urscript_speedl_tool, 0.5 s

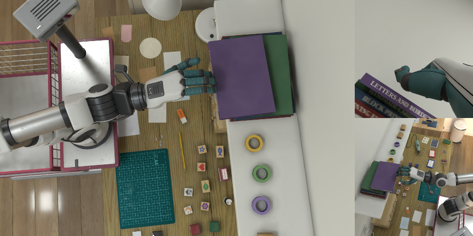R 60 759 206, 86 50 12, 49 -87 7, 0, tips 59 73 91, 21 76 126, 4 79 125, -13 80 122. Camera 1376, 0 99 16, 100 0 0

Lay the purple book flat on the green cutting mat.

speedl(in_tool([-0.001, 0.006, 0.047, -0.40, -0.02, 0.01]), a=5)
rq_move(130)
set_thumb([-0.075, -0.082, 0.033])
set_index([0.000, -0.004, 0.000])
set_middle([0.000, -0.010, 0.000])
set_ring([0.000, -0.009, 0.000])
